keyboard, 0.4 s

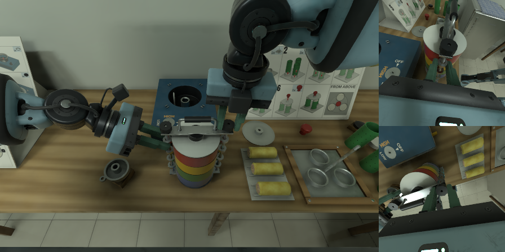R 87 290 249, 0 100 0, 99 0 -12, 26. L -60 351 246, 86 51 1, 1 1 -100, 21. Base. Head 0 50. Camera 1322, 0 77 64, 100 0 0

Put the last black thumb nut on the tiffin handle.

R> s1 e49 x26 L> x21
